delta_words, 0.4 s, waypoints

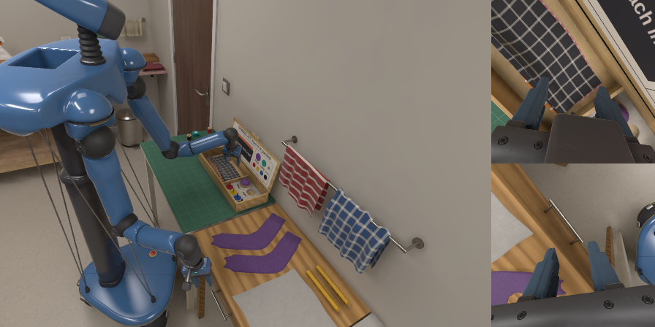R -53 1016 592, 26 97 1, -97 26 -3, 40. L 26 996 1334, 10 96 26, 95 -1 -32, 63. Base. Camera 1108, 6 60 80, 99 -10 0

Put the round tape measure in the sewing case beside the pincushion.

R right 0 L left 86 up 1 away 120 cw 2 tipleft 1 B500500500
